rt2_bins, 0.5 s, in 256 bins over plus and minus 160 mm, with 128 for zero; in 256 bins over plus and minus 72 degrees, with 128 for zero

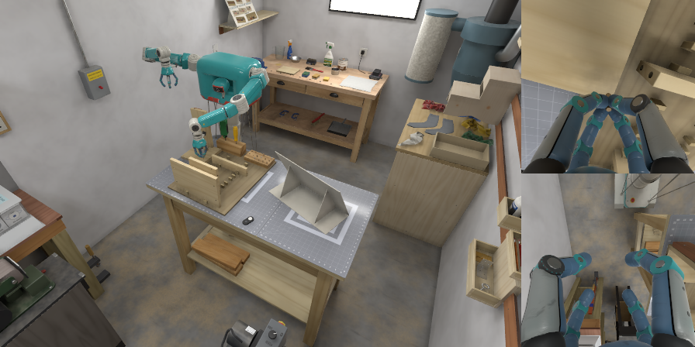R 310 -279 1318, -1 -1 -100, 72 70 -1, 56, tips 0 -34 123, 35 0 123, 0 35 123, -34 0 123. L 557 157 1039, -3 8 -100, -88 47 6, 2, tips 0 8 122, 7 0 122, 0 -7 123, -8 0 123. Base. Camera 1670 1226 2123, -67 -39 -63, -50 86 0

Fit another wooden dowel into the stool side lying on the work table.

0 127 127 129 128 128 128 143 128 128 128 128 128 128 128 128 128 128 128 128 128 127 128 128 128 128 255 128 128 128 128 129 128 127 128 128 128 129 129 123 134 115
